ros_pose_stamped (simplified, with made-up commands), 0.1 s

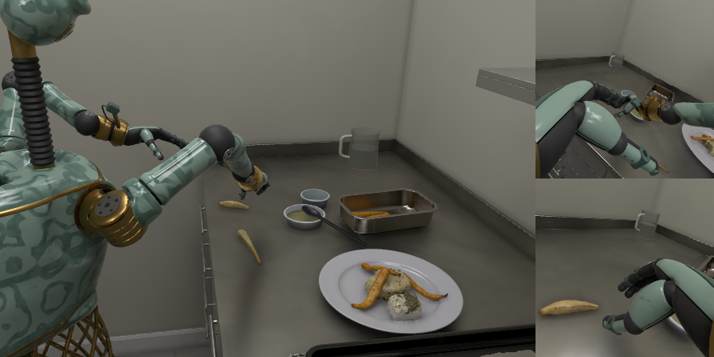R 571 -100 80, 22 53 -82, 97 -23 11, 39, tips 13 14 105, 18 65 106, 3 65 105. L 353 -34 250, 14 -88 -45, -98 -17 2, 81, tips 13 10 103, 18 -89 104, 3 -89 105. Camera -373 -813 609, 76 53 -38, 57 -82 2
right_pose: {position: {x: 0.5712, y: -0.0997, z: 0.0798}, orientation: {x: -0.740, y: -0.603, z: -0.262, w: 0.142}}
right_gripper: {position: 0.0389}
right_thumb: {thumb_x: 0.0126, thumb_y: 0.0136, thumb_z: 0.1047}
right_index: {index_x: 0.0179, index_y: 0.0650, index_z: 0.1056}
right_middle: {middle_x: 0.0034, middle_y: 0.0652, middle_z: 0.1053}
left_pose: {position: {x: 0.3534, y: -0.0336, z: 0.2496}, orientation: {x: 0.655, y: -0.542, z: 0.397, w: 0.346}}
left_gripper: {position: 0.0806}
left_thumb: {thumb_x: 0.0127, thumb_y: 0.0103, thumb_z: 0.1033}
left_index: {index_x: 0.0178, index_y: -0.0890, index_z: 0.1043}
left_middle: {middle_x: 0.0034, middle_y: -0.0895, middle_z: 0.1053}

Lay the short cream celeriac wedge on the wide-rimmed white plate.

right_pose: {position: {x: 0.5842, y: -0.0621, z: 0.0724}, orientation: {x: -0.695, y: -0.651, z: -0.256, w: 0.165}}
right_gripper: {position: 0.0386}
right_thumb: {thumb_x: 0.0128, thumb_y: 0.0131, thumb_z: 0.1047}
right_index: {index_x: 0.0171, index_y: 0.0650, index_z: 0.1055}
right_middle: {middle_x: 0.0033, middle_y: 0.0648, middle_z: 0.1045}
left_pose: {position: {x: 0.3534, y: -0.0339, z: 0.2496}, orientation: {x: 0.654, y: -0.542, z: 0.397, w: 0.346}}
